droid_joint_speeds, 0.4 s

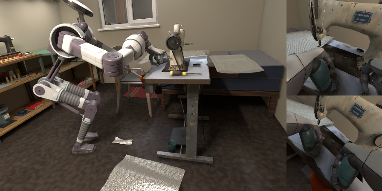R joints 107 49 -66 120 45 -91 70, 749 -153 771, 0 0 -100, 99 -10 0, 4, tips 24 41 133, 27 74 135, 9 56 80. L joints 86 28 -49 111 27 -71 90, 820 -59 760, 18 -64 -75, -96 -27 0, 8, tips 26 -37 134, 27 -76 135, 9 -56 78. Torso joints 215. Base. Camera 522 -1602 1132, 6 92 -39, 99 -10 -8

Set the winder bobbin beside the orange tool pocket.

[-0.04, 0.00, -0.02, 0.00, -0.07, 0.03, 0.03, 1.00, 0.000, 0.000, 0.000, 0.000, 0.000, 0.000, 0.000, 0.000, 0.000, 0.00, 0.00, 0.00, 0.00, 0.00, 0.00, 0.00, 1.00, 0.000, 0.000, 0.000, 0.000, 0.000, 0.000, 0.000, 0.000, 0.000, 0.000, 0.000, 0.000, 0.000]
